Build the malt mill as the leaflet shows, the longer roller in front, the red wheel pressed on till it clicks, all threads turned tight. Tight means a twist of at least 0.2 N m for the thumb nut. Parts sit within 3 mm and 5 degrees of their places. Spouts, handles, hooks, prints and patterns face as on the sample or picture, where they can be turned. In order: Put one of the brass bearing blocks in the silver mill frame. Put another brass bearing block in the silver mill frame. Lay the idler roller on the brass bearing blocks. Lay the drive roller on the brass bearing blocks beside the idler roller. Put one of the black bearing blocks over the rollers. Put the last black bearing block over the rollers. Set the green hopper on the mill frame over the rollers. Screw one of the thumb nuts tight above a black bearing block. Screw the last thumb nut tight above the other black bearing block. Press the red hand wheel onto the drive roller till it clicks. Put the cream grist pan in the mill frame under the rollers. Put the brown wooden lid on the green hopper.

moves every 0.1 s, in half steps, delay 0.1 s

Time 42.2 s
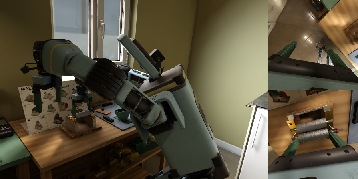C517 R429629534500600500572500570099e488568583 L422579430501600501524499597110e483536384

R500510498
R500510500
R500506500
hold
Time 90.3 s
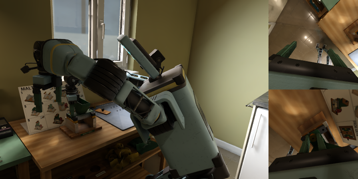C517 R415627526500600500468500595024e481573564 L422578430500600501524499597110e483536384

R498498502500606502500
R498498502500608502500
R498498502500608500500
R498498502500608500500
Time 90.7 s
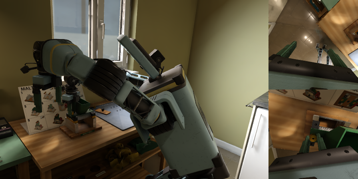C517 R415627525500600500547500588024e482572564 L422579430501600501524499597110e483536384

R498498502500608502500
R498498502500608500500
R498498502500608500500
R498498502500606502500e502484498
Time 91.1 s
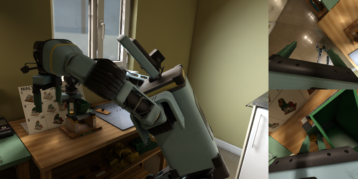C517 R415627525500600500597500526024e482572563 L422579430501600501524499597110e483536384

R498498504500606500500
R498498504500608500500
R498498504500600500500
R500498502500562500500
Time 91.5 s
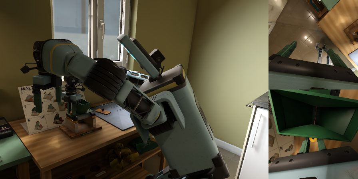C517 R415627525500600500586500449024e482569563 L422579429501600501524499597110e483536384

R500498502500522500500
hold
hold
R500498502500454500510
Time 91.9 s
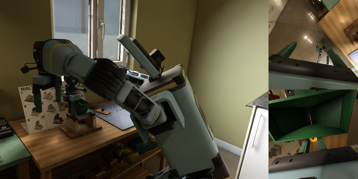C517 R415627525500600500575500434024e482569563 L422579430501600501524499597110e483536384

R500498502500408500508
R500500502500392500500
R500500500502394500500
R500500498500394500500
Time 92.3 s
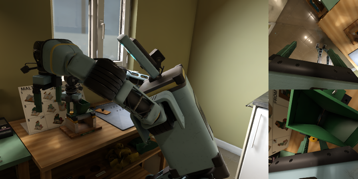C517 R415626526500600500600500492032e482570563 L422579430501600501524499597110e483536384

R500502498500394500500
R500500500500394500500
R500500502500392500500
R500500500500392500500
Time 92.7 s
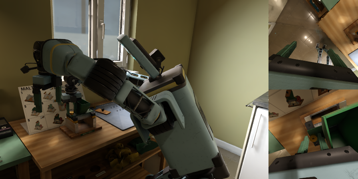C517 R415626526500600500575500567032e482572563 L422579430501600501524499597110e483536384

R500500500500394500500
R500500500500394500500
R500500500500394502500
R500500500500394500500
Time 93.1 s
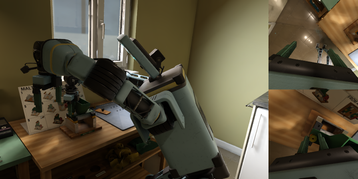C517 R415626526500600500502500600032e481573564 L422579430501600501524499597110e483536384

R500500500500392500500
R500500500500392500500
R500500500500394500500
R500500500500392500500
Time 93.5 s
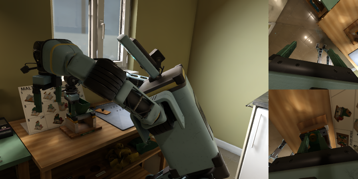C517 R415626526500600500429500570032e481574564 L422579430501600501524499597110e483536384

R500502500500394500500
R500500500500394500500
R500500500500392500500
R500500500500394500500
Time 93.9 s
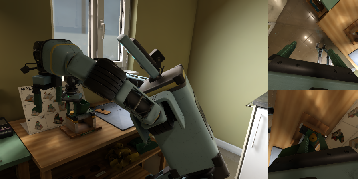C517 R415626526500600500400500496032e481575564 L422579430501600501524499597110e483536384

R500500500500394500500
R500500500500394500500e500498500
R500500500500392500500
R500500500500392500500
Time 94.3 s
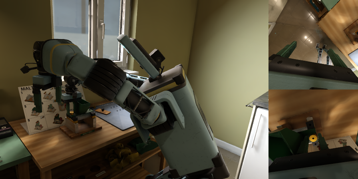C517 R415627526500600500434500425032e481576564 L422579430501600501524499597110e483536384

R500500500500400500500
R500500500500440500500
R500500500500486500492
R500500500500542500500
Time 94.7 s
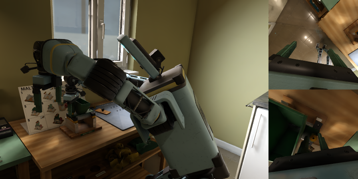C517 R415626526500600500485500401032e481576565 L422579430501600501524499597110e483536384

R500500500500586500500
R500500502500604500492
R500500500500608500500
R500500500500608500500
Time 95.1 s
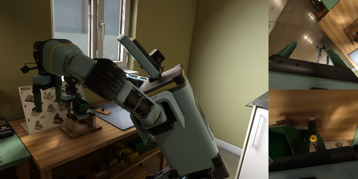C517 R415626526500600500430500429023e481576565 L422579430501600501524499597110e483536384

R500500500500606500500
R500500500500606500492e500490498
R500500500500608500500
R500500500500608500500
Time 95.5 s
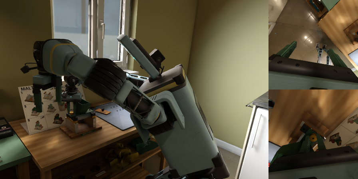C517 R415626526500600500400500502023e481575564 L422578430500600501524499597110e483536384

R500500500500606500500
R498500500500606500500
R498500500500606500500
R498500500500606500500
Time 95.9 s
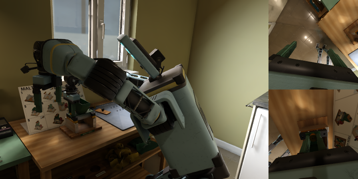C517 R415627526500600500433500574023e481574564 L422579430501600501524499597110e483536384

R498500500500608500500
R498500502500608500500
R498500502500608500500
R498500502500608500500e500488500
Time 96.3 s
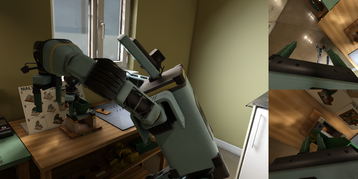C517 R415627526500600500508500600023e481574564 L422579430500600501524499597110e483536384

R498498502500606502500
R498498502500608502500
R498498502500608500500
R498498502500608500500
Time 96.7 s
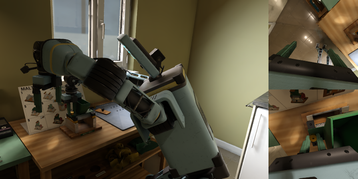C517 R415627525500600500578500562023e482572564 L422579430501600501524499597110e483535384

R498498502500606502500
R498498502500606502500
R498498502500608500500
R498498502500608500500
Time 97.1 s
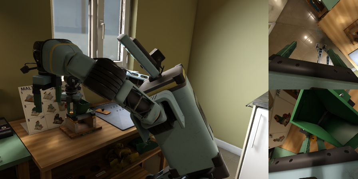C517 R415627525500600500599500486023e482571563 L422579430501600501524499597110e483535384

R498498504500600502500
R500498502500562500500
R500498502500522500500
hold
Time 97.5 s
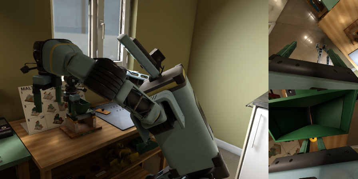C517 R415627525500600500575500434023e482570563 L422579430501600501524499597110e483535384

hold
R500498502500454500510
R500498502500408500509
R500500502500394500500
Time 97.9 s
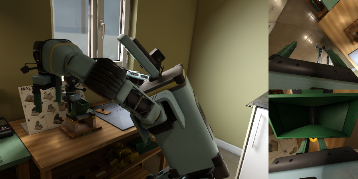C517 R415626526500600500588500453033e482570563 L422579430501600501524499597110e483535384

R500500500500394500500e500502500
R500500500500392500500
R500500498500392500500
R500500500500394500500
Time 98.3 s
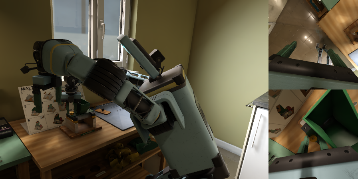C517 R415626526500600500595500532032e482571563 L422579430501600501524499597110e483536384

R500500500500394502500
R500500500500394502500
R500502500502392500500
R500502500500392500500
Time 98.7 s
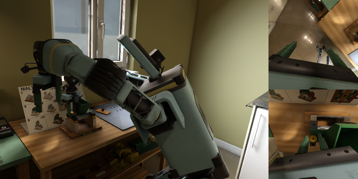C517 R415626526500600500542500591032e482572564 L422579430500600501524499597110e483536384

R500500500500394500500
R500500500500394500500
R500500498500392500500
R500500500500392500500
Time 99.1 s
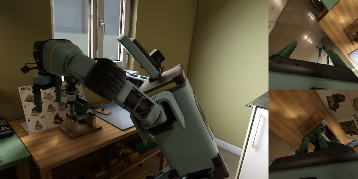C517 R415626526500600500463500593032e481574564 L422579430501600501524499597110e483536384

R500500500500394500500
R500500500500394500500
R500500500500394500500
R500500500500394500500
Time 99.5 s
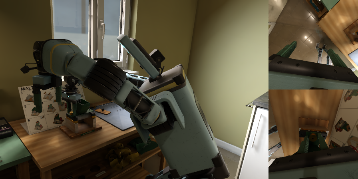C517 R415626526500600500407500536032e481575564 L422579430501600501524499597110e483536384

R500500500500394500500
R500500500500392500500e502494500
R500500502500392500500
R500498500500394500500
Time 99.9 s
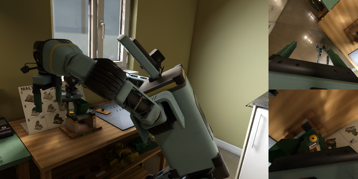C517 R415626526500600500410500457032e481575564 L422578430500600501524499597110e483536384

R500500500500394500500
R500500500500392500500
R500500500500400500500
R500500500500438500500
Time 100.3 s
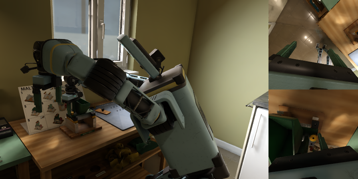C517 R415626526500600500469500405032e481576564 L422579430501600501524499597110e483536384

R500500500500486500492
R500502500500542500500
R500500500500586500500
R500500502500604500492
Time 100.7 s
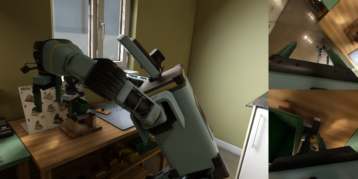C517 R415626526500600500464500407025e481576564 L422579430501600501524499597110e483536384

R500500500500608500500
R500500500500608500492
R500500500500606500500
R500500500500606500500
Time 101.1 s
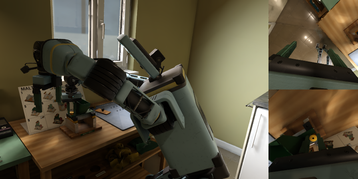C517 R415626526500600500407500463024e481576564 L422579430501600501524499597110e483536384

R500500500500608500500
R500500500500608500500
R500500500500606500500
R498500500500608500500e500490496
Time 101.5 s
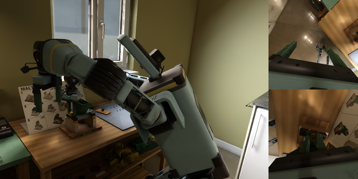C517 R415626526500600500409500542024e481575565 L422579430501600501524499597110e483536384

R498500500500608500500
R498500500500606500500
R498500502500606500500
R498500502500608500500
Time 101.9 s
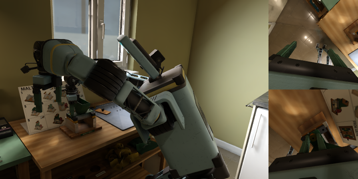C517 R415626526500600500468500595024e481574564 L422578430500600501524499597110e483536384

R498500502500608500500
R498500502500608500500
R498500502500606500500
R498500502500606500500
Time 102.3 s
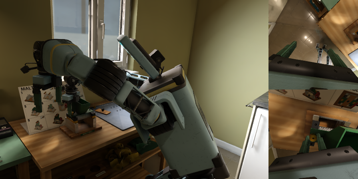C517 R415627526500600500547500588024e481573564 L422579430500600501524499597110e483536384

R498500502500608502500
R498500502500608502500
R498500502500608500500e504488498
R498498502500606500500
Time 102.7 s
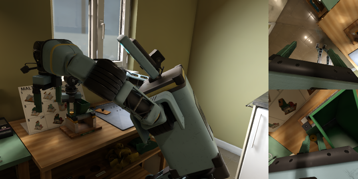C517 R415627525500600500597500526024e482572564 L422579430501600501524499597110e483536384

R498498502500606500500
R498498502500608500500
R498498502500600500500
R500498502500562500500
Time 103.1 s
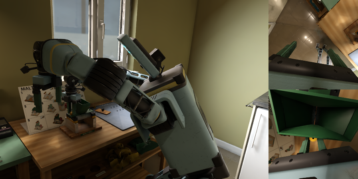C517 R415627525500600500586500449024e482570563 L422579430501600501524499597110e483535384

hold
hold
hold
R500498502500456500510
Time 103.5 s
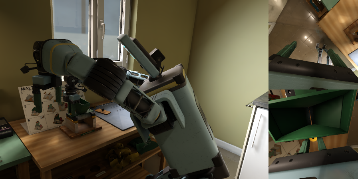C517 R415627525500600500575500434024e482569563 L422579430501600501524499597110e483535383

R500498502500410500508
R500498502500394500500
R500502500500392500500
R500502500500394500500
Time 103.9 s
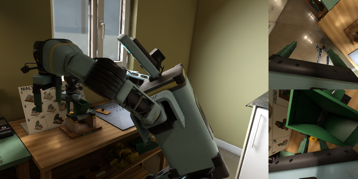C517 R415626526500600500600500492032e482570563 L422579430500600501524499597110e483535384

R500500500500394502500
R500500498500392500500
R500500500500392500500
R500502500500394500500
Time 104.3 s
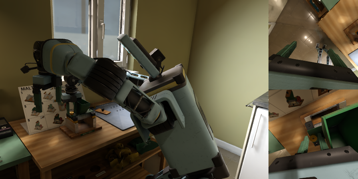C517 R415626526500600500574500567032e482572564 L422579430501600501524499597110e483535384

R500500500500394500500
R500500500500394500500
R500500500500394500500
R500500500500392500500
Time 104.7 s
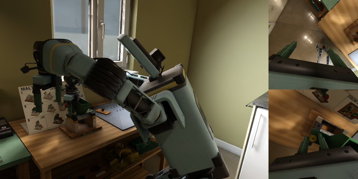C517 R415626526500600500502500600032e481573564 L422579430501600501524499597110e483535384

R500500500500394500500
R500500500500392502500
R500500500500392502500
R500500500500394500500
